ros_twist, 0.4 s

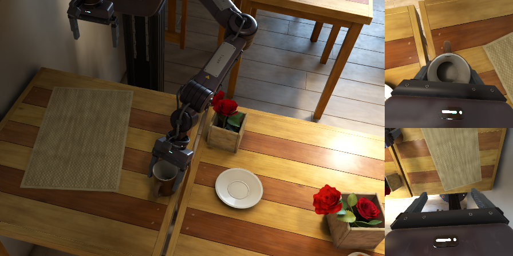R 442 39 1137, 0 0 -100, 0 -100 0, 110. L 680 316 847, 49 -16 -86, -30 -95 0, 79. Camera 1345 498 1892, -65 -11 -76, -23 97 6

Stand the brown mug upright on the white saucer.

right_twist: {linear: {x: -0.001, y: 0.000, z: 0.000}, angular: {x: 0.00, y: 0.00, z: 0.00}}
right_gripper: {position: 0.110}
left_twist: {linear: {x: 0.032, y: 0.133, z: 0.127}, angular: {x: -0.01, y: -0.02, z: -0.12}}
left_gripper: {position: 0.060}
